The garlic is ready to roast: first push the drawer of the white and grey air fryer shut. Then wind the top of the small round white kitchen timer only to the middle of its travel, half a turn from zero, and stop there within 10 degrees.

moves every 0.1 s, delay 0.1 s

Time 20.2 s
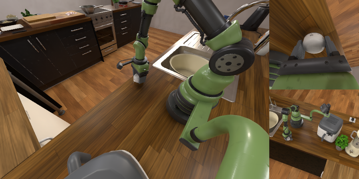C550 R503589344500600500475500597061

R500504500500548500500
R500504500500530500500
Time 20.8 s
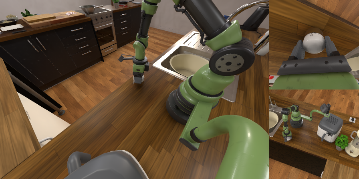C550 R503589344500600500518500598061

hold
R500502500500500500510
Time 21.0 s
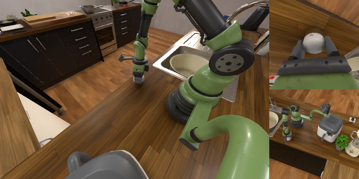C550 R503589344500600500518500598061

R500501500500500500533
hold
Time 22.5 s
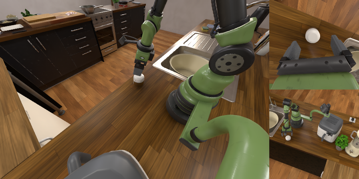C550 R502569345479596516519488597094

hold
R500499500
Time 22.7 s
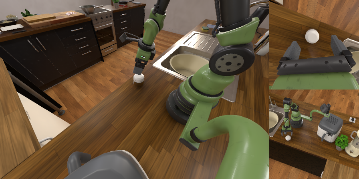C550 R501568345477596518519487597094

hold
hold
R505500506500504500500
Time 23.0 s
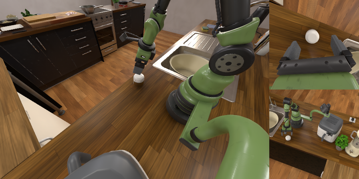C550 R501568345477596518520487597094

R510500512499509501500
R517500520499516501500
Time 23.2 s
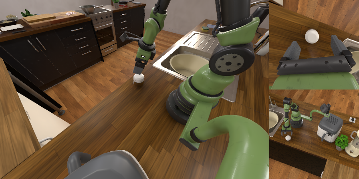C550 R502568346477596518523487597094

R523501525499521502500
R528501528498524502500
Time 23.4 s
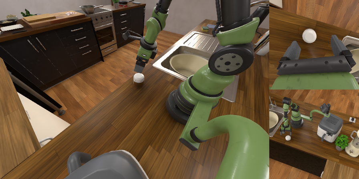C550 R505568349478596520532488594094

R532501529498525502500
R534500529498525502500
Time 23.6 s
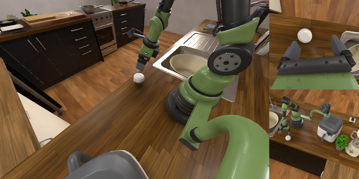C550 R510568354480596522544489589094

R534500527499525502500
R530501522499521502500
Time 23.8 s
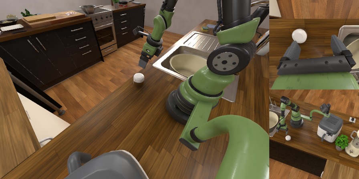C550 R515568358482596523556491582094

R525501517499517501500
R518501511500511501500
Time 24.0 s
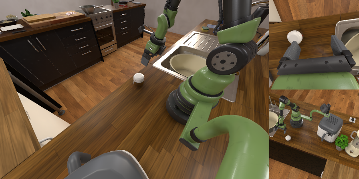C550 R519568361483596524564492576094

hold
hold
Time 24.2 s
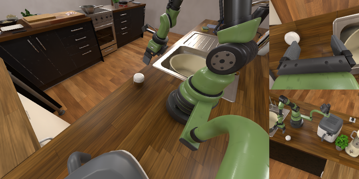C550 R521568362484595525568492573094

R502501501500501500500
R501501500
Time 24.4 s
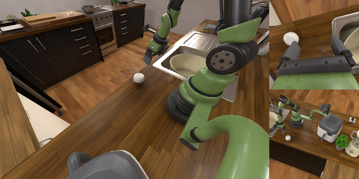C550 R521568362484595526568492573094

hold
hold
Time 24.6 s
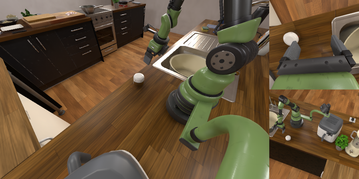C550 R521568362485595525568492573094

hold
hold
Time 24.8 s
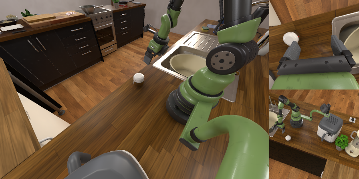C550 R521568362485595525568492573094

hold
hold
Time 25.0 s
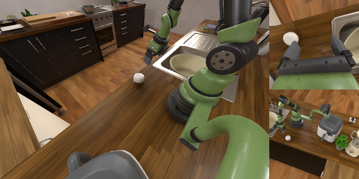C550 R521568362485595525568492573094

hold
hold
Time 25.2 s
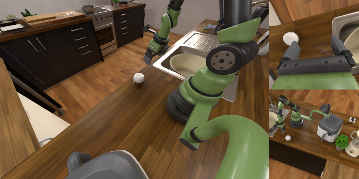C550 R521568362485595525568492573094

done
